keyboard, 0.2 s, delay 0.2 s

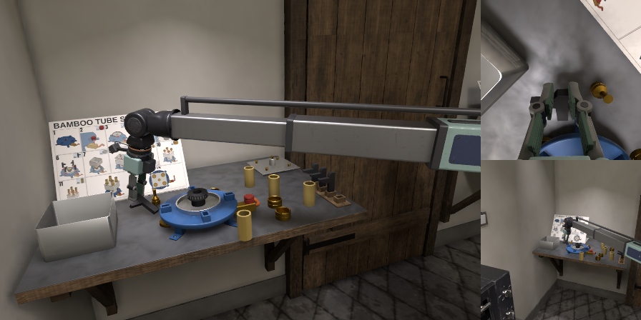R -332 367 842, -25 96 10, 37 0 93, 20. Base. Camera 430, -2 31 95, 100 5 0

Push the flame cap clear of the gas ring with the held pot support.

> d9 f2 s3 x20
